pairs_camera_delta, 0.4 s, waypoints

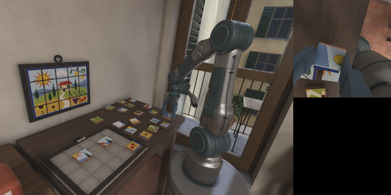R 162 121 939, -4 95 30, 78 21 -58, 55. Base. Camera 1332, 10 -93 -35

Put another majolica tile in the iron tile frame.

position x=-67 y=+9 z=-52 rotation rx=-3.5 ry=+29.6 rz=+10.9 grip=-6 | base forward=+0 left=+0 turn_left=+0.0
